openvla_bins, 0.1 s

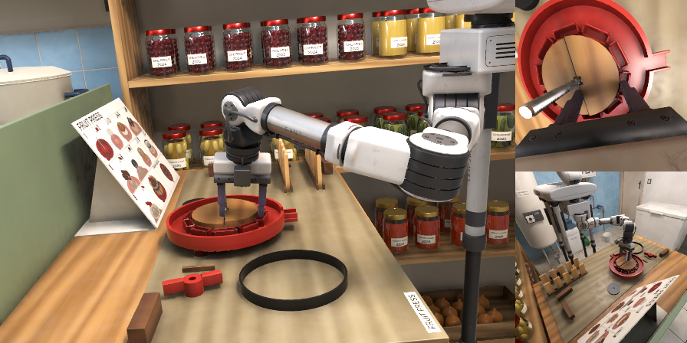R -33 79 1047, -3 90 44, 100 2 3, 68. Base. Camera 432, -8 -96 -27

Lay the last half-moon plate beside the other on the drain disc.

128 128 128 128 128 128 188 128 128 128
